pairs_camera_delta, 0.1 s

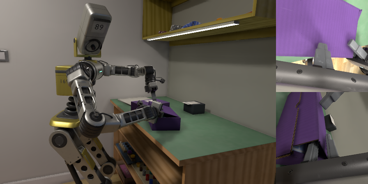R 128 110 1114, 41 4 91, 31 -94 -10, 19. L 106 66 1205, 18 97 -15, 10 -17 -98, 0. Base. Camera 400, 2 -99 -17

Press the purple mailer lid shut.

R: position x=+0 y=+1 z=-12 rotation rx=+0.1 ry=+0.0 rz=+0.0 grip=-1 | L: position x=+0 y=+1 z=+0 grip=+1 | base forward=+0 left=+0 turn_left=+0.0
